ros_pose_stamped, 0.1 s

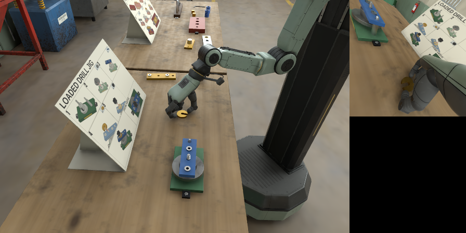R 613 -55 0, 1 0 -100, 100 0 1, 30, tips 21 22 130, 22 90 132, 8 53 90, -14 48 80. Base. Camera 1001 608 649, -36 -67 -65, -88 47 0
pose: {position: {x: 0.6129, y: -0.0546, z: 0.0003}, orientation: {x: 0.709, y: 0.706, z: 0.003, w: 0.001}}
gripper: {position: 0.0304}
thumb: {thumb_x: 0.0212, thumb_y: 0.0220, thumb_z: 0.1300}
index: {index_x: 0.0217, index_y: 0.0903, index_z: 0.1319}
middle: {middle_x: 0.0078, middle_y: 0.0526, middle_z: 0.0897}
ring: {ring_x: -0.0136, ring_y: 0.0484, ring_z: 0.0798}
base: {forward: 0.0000, left: 0.0000, turn_left: 0.000}

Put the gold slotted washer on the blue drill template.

pose: {position: {x: 0.6125, y: -0.0546, z: -0.0040}, orientation: {x: 0.708, y: 0.706, z: 0.001, w: -0.001}}
gripper: {position: 0.0238}
thumb: {thumb_x: 0.0221, thumb_y: 0.0269, thumb_z: 0.1291}
index: {index_x: 0.0222, index_y: 0.0870, index_z: 0.1310}
middle: {middle_x: 0.0077, middle_y: 0.0527, middle_z: 0.0898}
ring: {ring_x: -0.0137, ring_y: 0.0485, ring_z: 0.0800}
